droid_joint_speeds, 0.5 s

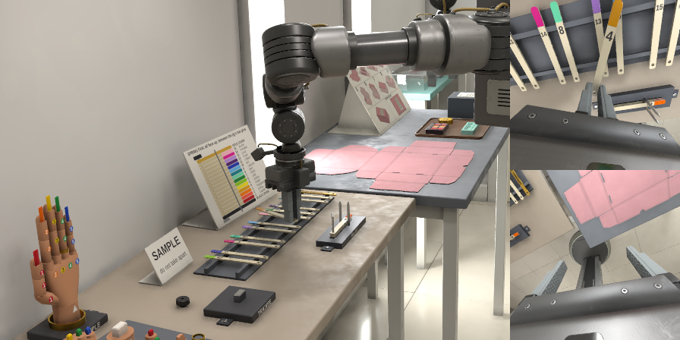R joints 140 18 -124 138 -45 21 -155, 356 -151 296, 0 0 -100, 0 -100 0, 110. L joints 95 50 -119 107 -65 -5 -45, 468 368 67, 0 0 -100, -18 -98 0, 11. Torso joints 763. Camera -532 1737 665, 60 -75 -28, -79 -61 -6

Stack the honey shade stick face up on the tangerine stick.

[-0.01, 0.00, 0.00, 0.00, 0.00, -0.01, 0.00, 0.00, 0.14, -0.03, -0.09, 0.46, -0.02, -0.10, -0.99, 1.00, 0.002]
